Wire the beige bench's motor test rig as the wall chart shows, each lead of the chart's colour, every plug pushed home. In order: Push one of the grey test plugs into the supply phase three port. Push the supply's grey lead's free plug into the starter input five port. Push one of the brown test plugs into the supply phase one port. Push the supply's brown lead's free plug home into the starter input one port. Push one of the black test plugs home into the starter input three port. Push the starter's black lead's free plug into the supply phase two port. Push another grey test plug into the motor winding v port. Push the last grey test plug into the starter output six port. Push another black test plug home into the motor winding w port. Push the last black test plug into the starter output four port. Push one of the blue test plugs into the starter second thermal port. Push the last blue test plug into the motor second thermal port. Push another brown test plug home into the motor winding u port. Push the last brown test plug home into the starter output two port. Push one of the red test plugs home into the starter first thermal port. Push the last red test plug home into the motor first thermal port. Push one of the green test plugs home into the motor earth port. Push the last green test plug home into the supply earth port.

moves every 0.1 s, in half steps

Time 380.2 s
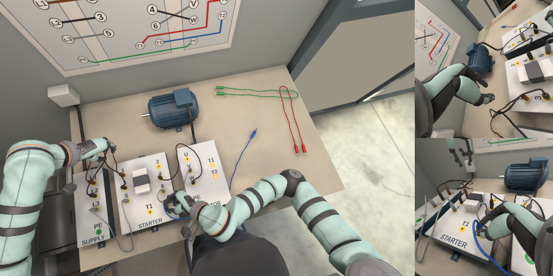C570 R477673250431566470473514595001t511530605i515549606m506538552e578664269 L433652288500600500433500426010t513477604i513445606m506463562e409626202

R504504498t503517494i501484494
R503504497t504520492i502481492
R501502497t504523491i503479491
Rt505525489i505476489
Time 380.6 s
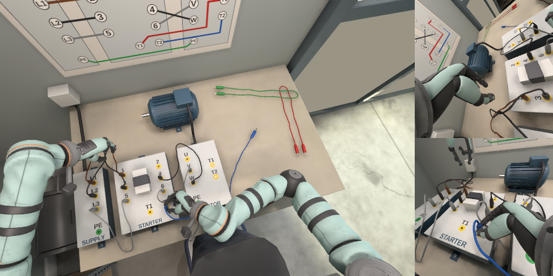C570 R477674250431566470473514595001t511530605i513549605m506538552e579664268 L433652288500600500433500426010t513477604i513445606m506463562e409626202

Rt505528487i505474487
Rt506530485i506471485
hold
Rt506530485
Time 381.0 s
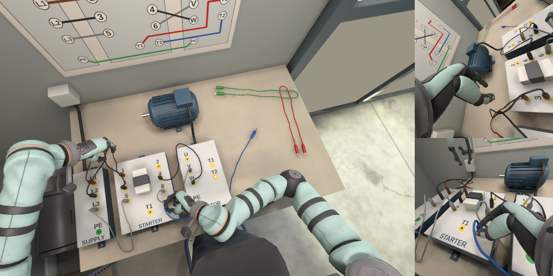C570 R477674250431566470473514595000t510531604i514549606m506538552e579664268 L433652288500600500433500426010t513477604i513445606m506463562e409626202

Ri505472484
hold
hold
R504504498t508538477i507465476
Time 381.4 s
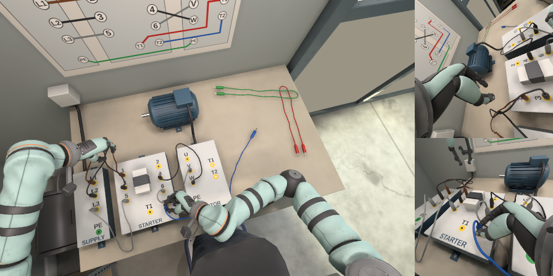C570 R477674250431566470473514595000t510530605i514548605m506538552e579664268 L433652288500600500433500426010t513477604i513445606m506463562e409626202

R504510498t509540475i508463474
R504512498e504500500
R503516497e504500500
R502518495
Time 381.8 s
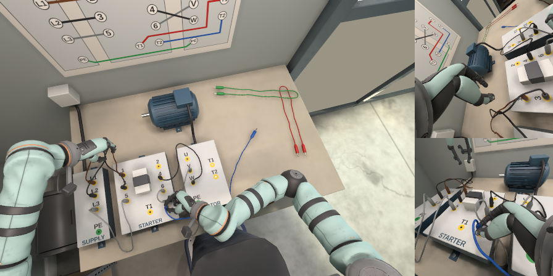C570 R477675250431566471473514595000t511531604i514548605m506538552e579664268 L433652288500600500433500426010t513477604i513445606m506463562e409626202

R502518495
L504496498
hold
R502508495
R502506495
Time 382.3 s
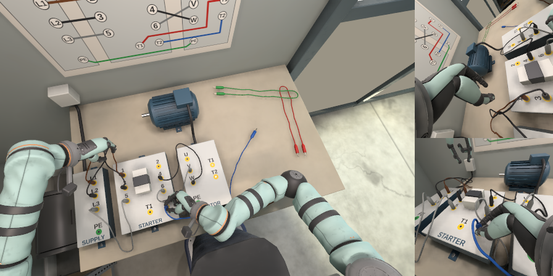C570 R477676250431566471473514595000t512531604i514549606m506538552e580665268 L433652288500600500433500426010t513477604i513445606m506463562e409626202

R502504495
hold
hold
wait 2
R503502497t507536478i507465477m500500501
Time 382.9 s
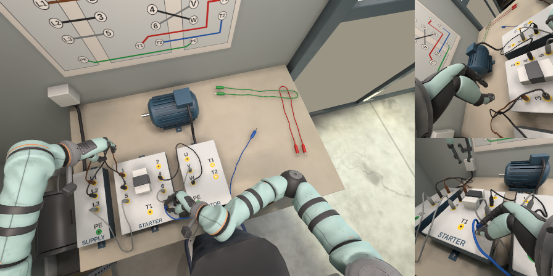C570 R477676250431566471473514595000t511531604i514549606m506538552e579665268 L433652288500600500433500426010t513477604i513445606m506463562e409626202

R503500497t504521490i503479489m500500502
Rt502500498i500499498m500498506
Rt501493500i498506500m499499509
Rt501492500i498506500
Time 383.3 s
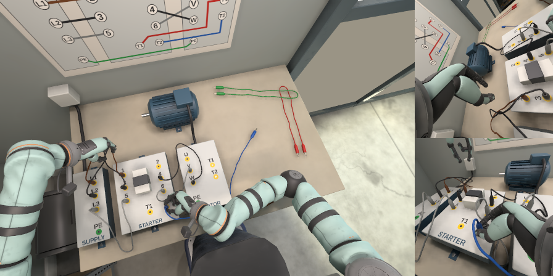C570 R477676250431566470473514595004t512528604i513553605m505536559e579665268 L433652288500600500433500426010t513477604i513445606m506463562e409626202

R506496498t501492501i498506500m500500502
R514482503t501496501m500500502
R525468509t500499500i500501500m500500501
R534456514502496495500t500501500i500499500
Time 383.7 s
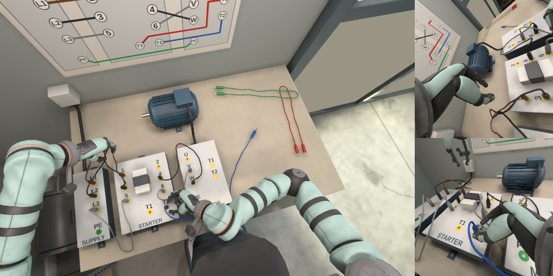C570 R481672252432567470473514595011t513523604i513556605m505536562e581664269 L433652288500600500433500426010t513477604i513445606m506463562e409626202

R538446519504492488500e517448536
R544434528507488480500e514424546
R547430537513484473500e518408549
R556438546515482468500e530404542
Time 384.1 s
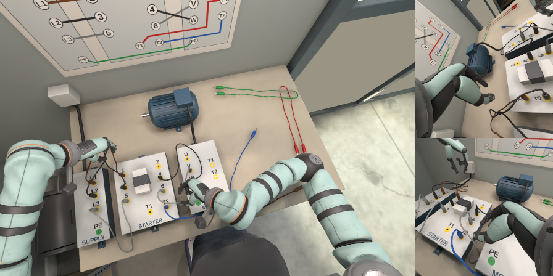C570 R491659259447579470465513593010t513523604i513555605m505536562e585648279 L433652288500600500433500426010t513477604i513445606m506463562e409626202

R563450554516480465500e541412533
R568464561518478465500e548428522
R571476562520478464500e548444513
R570484560522478465500
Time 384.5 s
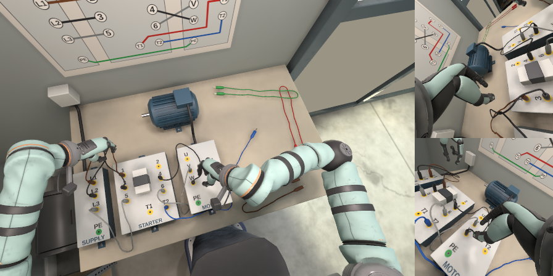C570 R506653273475594476454510588010t513523604i513555605m505536562e596632284 L433652288500600500433500426010t513477604i513445606m506463562e409626202

R568490561522478465500
R568492561525480466500
R569494558528478467500
R568500556528478467500e537494496
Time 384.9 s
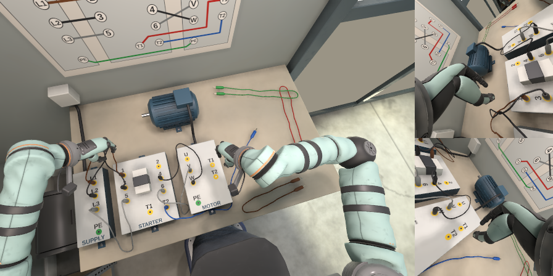C570 R522652287503600493441507581010t513523604i513555605m505536562e605624284 L433652288500600500433500426010t513477604i513445606m506463562e409626202

R569504558528478469500e536504492
R569508558529478471500e541510490
R570514556531478470500e542518487
R569526554532480472500
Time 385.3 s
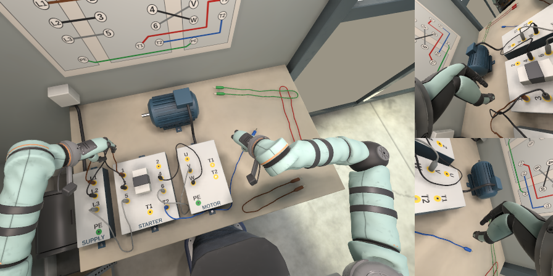C570 R538655301524595518430504571010t513523604i513555605m505536562e615626282 L433652288500600500433500426010t513477604i513445606m506463562e409626202

R564536551532480474500
R557554544531480476500
R549572536532480478500
R539580527530480479500
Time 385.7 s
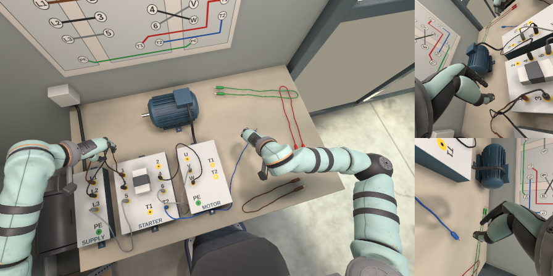C570 R550669311535582544420502560010t513523604i513555605m505536562e626636276 L433652288500600500433500426010t513477604i513445606m506463562e409626202

R531580522527482482500
R524570521523486488500
R520560518516492491500
R516548517509496496500
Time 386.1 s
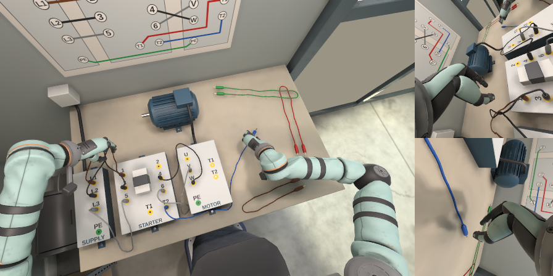C570 R555684317538572559415501553010t513523604i513555605m505536562e631645270 L433652288500600500433500426010t513477604i513445606m506463562e409626202

R512536514
R507518506
R502504499500500500500
hold
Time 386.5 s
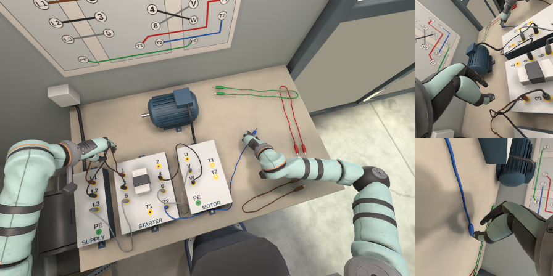C570 R556688318537571560415501553010t513523604i513555605m505536562e632647269 L433652288500600500433500426010t513477604i513445606m506463562e409626202

R502496499
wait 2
R503506503
R505516507
R505518507
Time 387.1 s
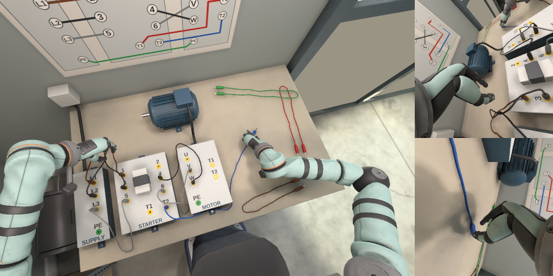C570 R556690319538571560415501553010t513523604i513555605m505536562e632648268 L433652288500600500433500426010t513477604i513445606m506463562e409626202

R507516506503500501500
R506512504
R503508503
R503504501
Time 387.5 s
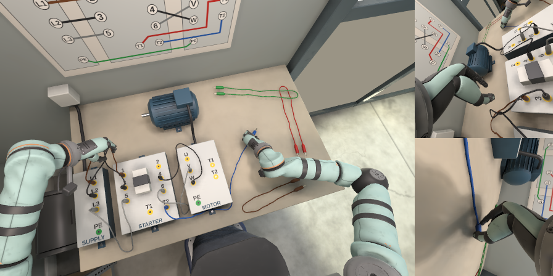C570 R557693321537571560415500553010t513523604i513555605m505536562e632649268 L433652288500600500433500426010t513477604i513445606m506463562e409626202

hold
hold
Rt500505500i500496500
hold
Ri500496500
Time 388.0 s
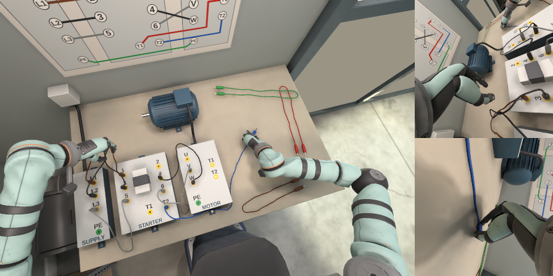C570 R557693321537571560415500553006t512526605i513553605m505536562e632650267 L433652288500600500433500426010t513477604i513445606m506463562e409626202

Rt501505500i501495500
Rt501504500i501495500
Rt501505500i501494500
Rt501506498i501493498
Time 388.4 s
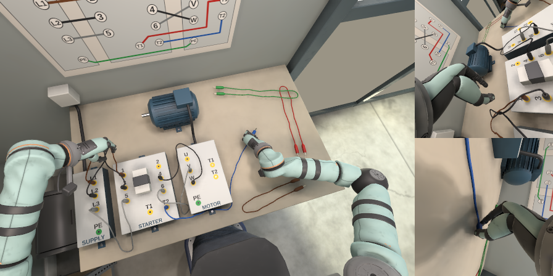C570 R557693321537571560415500553002t513529605i513551606m505536562e632649267 L433652288500600500433500426010t513477604i513445606m506463562e409626202

Rt502516493i503483492m500500498
Rt503526487i505474486m500500497
Rt503525488i505476487
Rt502517493i503484493m500500497
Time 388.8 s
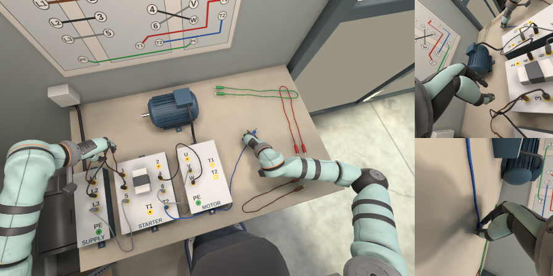C570 R557693321537571560415500553000t513531604i513549605m505536560e632650267 L433652288500600500433500426010t513477604i513445606m506463562e409626202

Rt502517493i503483493m500500497
Rt501511496i502488496
Rm500500497
hold
Rm500500498
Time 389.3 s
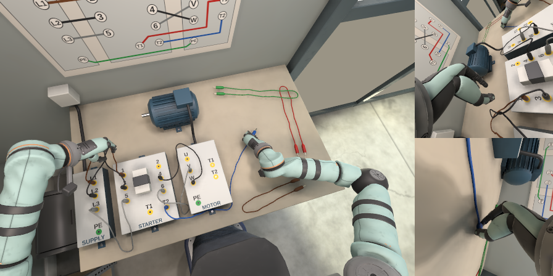C570 R557693321537571560415500553001t513530604i513550605m505537555e633650267 L433652288500600500433500426010t513477604i513445606m506463562e409626202

Rm500500498
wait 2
R502486499m500501498e497488508
R502472499
R499460498498500501500
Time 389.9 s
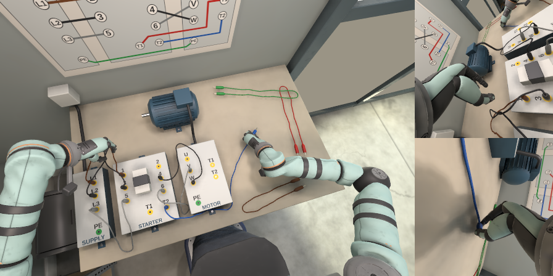C570 R557691321537571560415500553001t513530604i513550605m505538553e633647268 L433652288500600500433500426010t513477604i513445606m506463562e409626202

R498452496496502502500
R497440493488504507500
R494428490476504516500
R488418487468504522500t502514495i503486495
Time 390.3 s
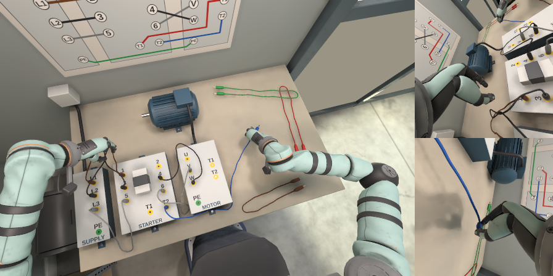C570 R556679320534579552416500555001t513530604i513550605m505538552e634640270 L433652288500600500433500426010t513477604i513445606m506463562e409626202

R482412482462506524500t502517494i503484493
R477410475459508527500t502519492i503481491
R473416470458508530500t503522491i503478490
R465430462457508533500t503524489i503476488
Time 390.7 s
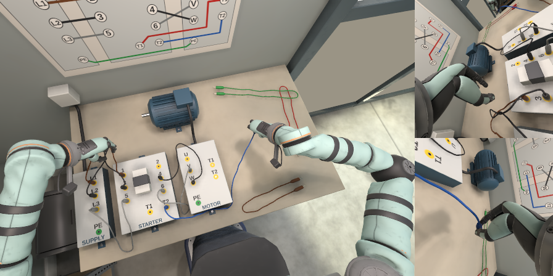C570 R551661314518595524419500559000t512530604i516549605m505538552e633628273 L433652288500600500433500426010t513477604i513445606m506463562e409626202

R460444454457508533500t505527487i503474486
R452460446457506533500t506527487
R449478443458506534500
R447492440458508534500
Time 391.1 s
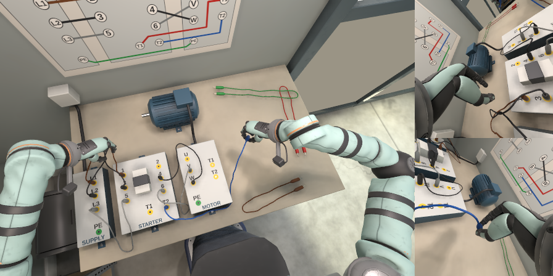C570 R539652301494600492422500563000t511530604i514549605m505538552e631626275 L433652288500600500433500426010t513477604i513445606m506463562e409626202

R446500438458508534500
R446504436461508536500
R446510436462508535500
R447522440464506534500
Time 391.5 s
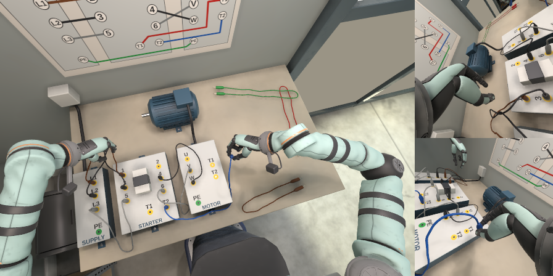C570 R526653287468588464426500568000t511530604i513549605m505538552e629634275 L433652288500600500433500426010t513477604i513445606m506463562e409626202

R454536445467506531500
R471548462474504526500
R487556479482504518500t506521491i503481491
R496554491491502510500t506513495i502489495
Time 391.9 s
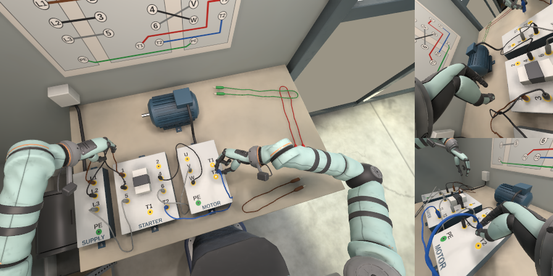C570 R518663278451571449429501570000t511530604i514549605m505538552e628650270 L433652288500600500433500426010t513477604i513445606m506463562e409626202

R501542497t506512496i501489496
R502522499t505512496
hold
R501500497
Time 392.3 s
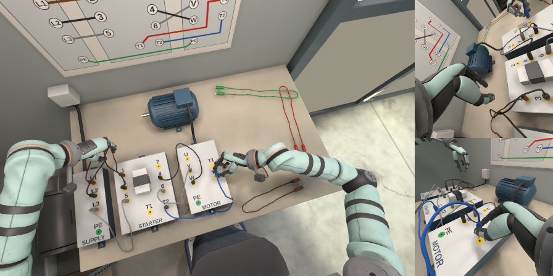C570 R518669278450570449429500570001t516531604i513550605m505538552e628654268 L433652288500600500433500426010t513477604i513445606m506463562e409626202

R501498497t500511496
hold
hold
L513486501
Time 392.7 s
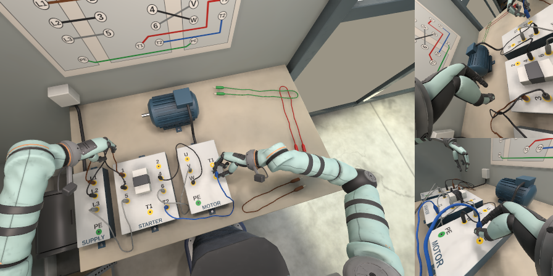C570 R518669278450570449429500570001t515531604i513550605m505538552e628654268 L433652288500600500433500426010t513477604i513445606m506463562e409626202

L526472505
L533462506
L538454508
L545444510
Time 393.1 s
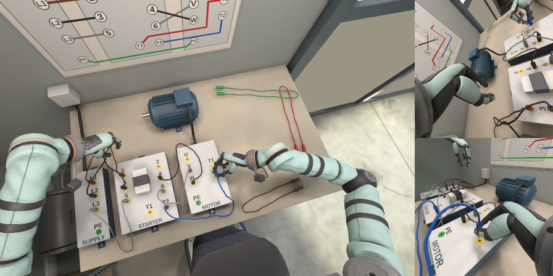C570 R518669278450570449429500570001t515531604i513550605m505538552e628654268 L440645290500600500433500426010t513477604i513445606m506463562e411623206

L552432511
Rt499511496i502487495 L557426511
L557424513
L552430511
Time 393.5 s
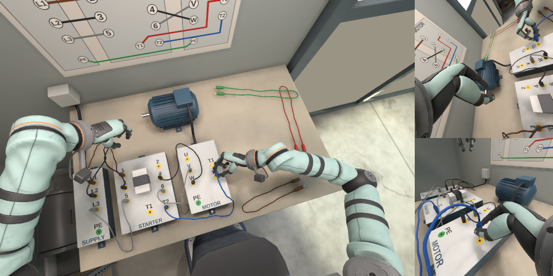C570 R518669278450570449429500570001t514530604i513550605m505538552e628654268 L451629293500600500433500426010t513477604i513445606m506463562e414615214

L542442509
L525466503
hold
L499496498
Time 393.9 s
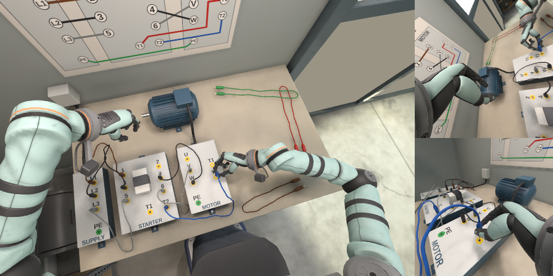C570 R518669278450570449429500570001t514530604i513550605m505538552e628654268 L457622294500600500433500426010t513477604i513445606m506463562e417610218

hold
L501498497
hold
hold
hold
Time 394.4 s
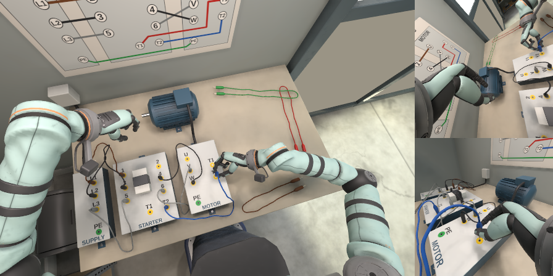C570 R518669278450570449429500570001t514530604i513550605m505538552e628654268 L457622294500600500433500426010t513477604i513445606m506463562e417611218

R500498496502500499500
R500502494508500499500
R499506492513500499500
R501506493511500500500
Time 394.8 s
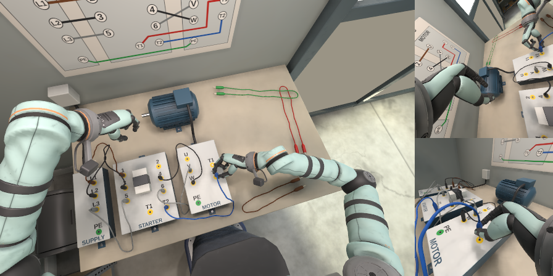C570 R518671277450573453429496570001t514530604i513550605m505538552e628655268 L457622294500600500433500426010t513477604i513445606m506463562e417611218

R505504496
R506504498502500499500
R506506500
R504506498
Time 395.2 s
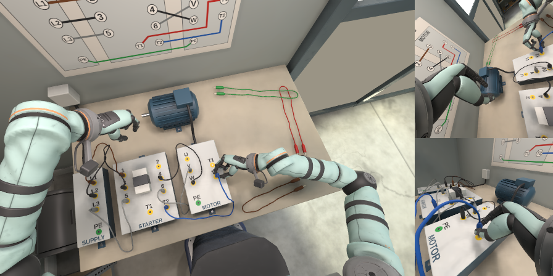C570 R519672277451574454429495570001t513530604i513550605m505538552e629655267 L457622294500600500433500426010t513477604i513445606m506463562e417611218

R501506497t499511496
R501506497
Rt500513496i503486495
Rt500516494i503483493
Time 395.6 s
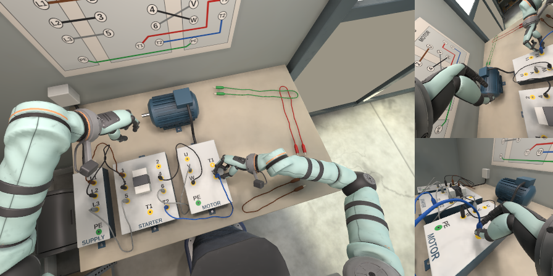C570 R519673277451574454429495570001t513530604i514549605m505538552e629656266 L457622294500600500433500426010t513477604i513445606m506463562e417611218

Rt501519492i503481491
Rt501522491i503479490
Rt502524489i504476488
Rt503527487i504474486
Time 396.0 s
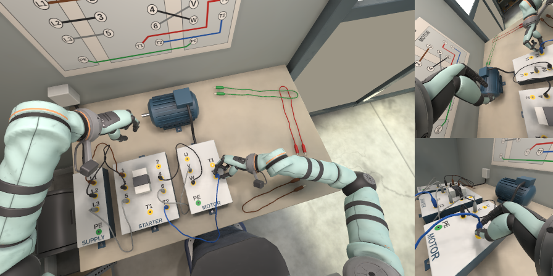C570 R519674277451574454429496570000t512530604i514549605m505538552e629656266 L457622294500600500433500426010t513477604i513445606m506463562e417611218

hold
hold
hold
hold
R500502500t505534480i507467479
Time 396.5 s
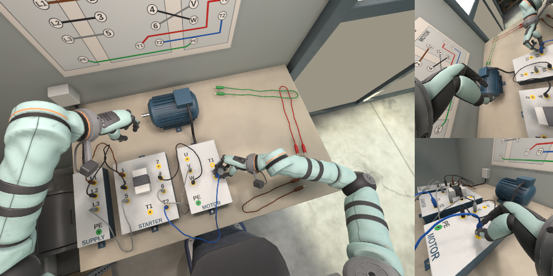C570 R519674277451574454429496570000t513531604i514549605m505538552e629656266 L457622294500600500433500426010t513477604i513445606m506463562e417611218

R500506500t505536478i507466477
R501510497
R501510497i508465476
R501512497
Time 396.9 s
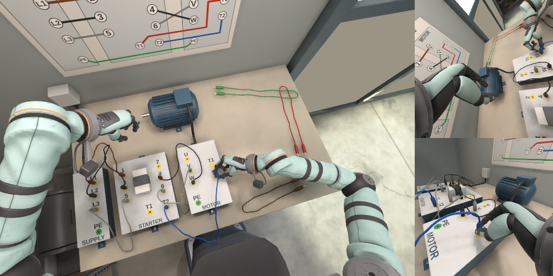C570 R519675277450574454429495570000t513531604i514549605m505538552e629657266 L457622294500600500433500426010t513477604i513445606m506463562e417611218

R501514497
R503516497
R503516497
hold
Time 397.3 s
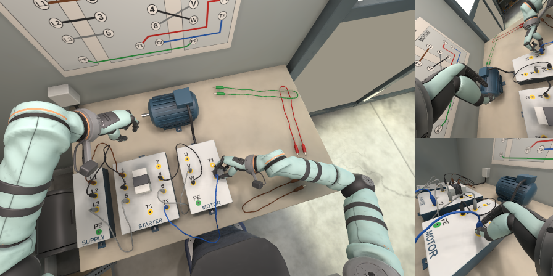C570 R519676277450574454429495570000t514532603i514549605m505538552e629658265 L457622294500600500433500426010t513477604i513445606m506463562e417611218

R503512497
R503508497
R503506497
R503506497
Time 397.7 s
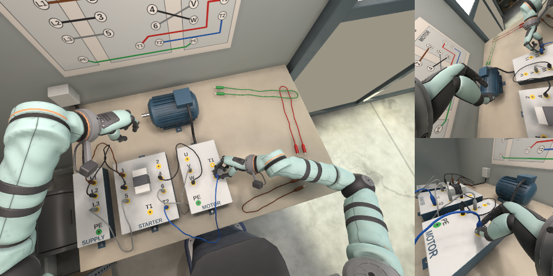C570 R519676277450574454429495570000t514532603i514550605m505538552e629658265 L457622294500600500433500426010t513477604i513445606m506463562e417611218

hold
R503506497
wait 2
R503502497t502519491i503480491
R503500497t500501500i500499500
R503500497t500499500i500501500
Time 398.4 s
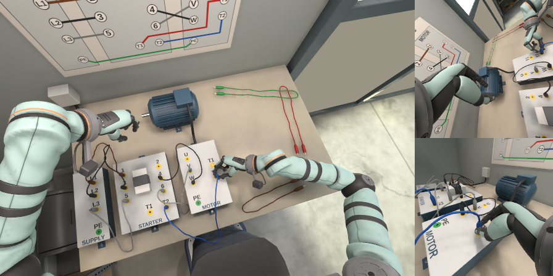C570 R519676277450574454429495570000t514531603i515551605m505538552e629658265 L457622294500600500433500426010t513477604i513445606m506463562e417611218

Rt500498500i499501500
Rt500498499i500501499
R502496499t500497500i500501500
R509482507t500497500i500502499
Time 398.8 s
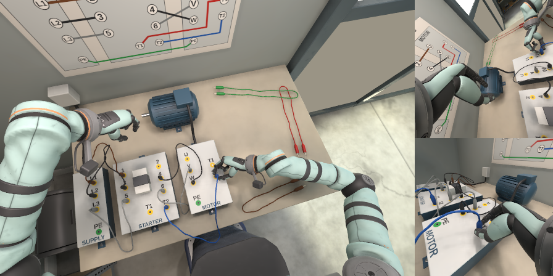C570 R519676277451574454429496570004t514529603i514554605m505538552e629658265 L457622294500600500433500426010t513477604i513445606m506463562e417611218

R519466514
R525452520t499496501i499501500m500499502
R526438522m500499506
R519416516m500498506
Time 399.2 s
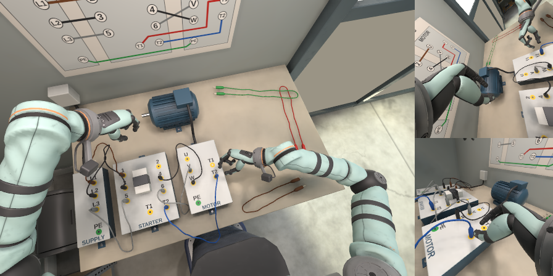C570 R524666281451574454429495570008t514525604i513555605m505537554e633649267 L457622294500600500433500426010t513477604i513445606m506463562e417611218

R512398508m500499505
R505392502t499499500m500500502
R499400498m500500502
R499438498m500500502
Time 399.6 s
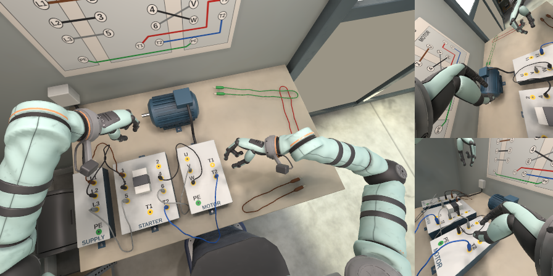C570 R525644283451574455429496570009t513524604i513555605m505536559e633635272 L457622294500600500433500426010t513477604i513445606m506463562e417611218

hold
R501496497m500500502
R501498497
Rm500501501
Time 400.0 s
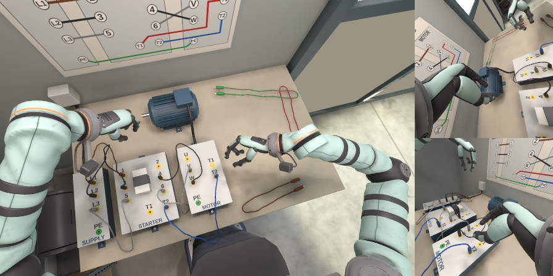C570 R525642283451574454429496570009t513524604i513555605m505536561e633633273 L457622294500600500433500426010t513477604i513445606m506463562e417611218

Rm500501501
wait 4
R499498498
hold
R501498497
R501498497
hold
hold
R499496498501500502500
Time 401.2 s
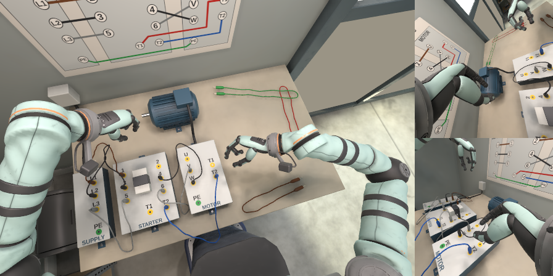C570 R525642283451574454429496570009t513524604i513555605m505536562e633633273 L457622294500600500433500426010t513477604i513445606m506463562e417611218

R494492502506502504500
R488488507512502508500e493502503
R481482512516502513500e493496505
R474474515522502517500e492492506
